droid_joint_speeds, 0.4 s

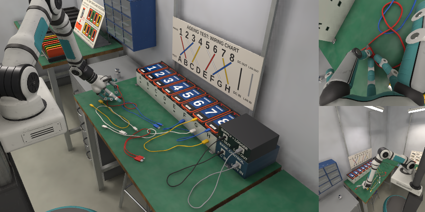R joints -52 54 105 -83 38 -33, 514 333 19, 61 -21 -77, -73 25 -64, 10, tips 0 -13 147, 112 -36 129, 9 9 146, -9 9 146, -113 -37 129. Torso joints 737. Base. Camera 38 -933 861, 42 71 -57, 85 -52 -1

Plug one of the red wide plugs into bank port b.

[-0.01, 0.01, 0.00, -0.01, 0.00, 0.02, 1.00, 0.000, 0.024, -0.011, -0.016, 0.005, 0.013, -0.011, -0.017, -0.008, 0.010, -0.014, -0.009, 0.015, 0.005, 0.013, 0.000, 0.000, 0.000, 0.000]
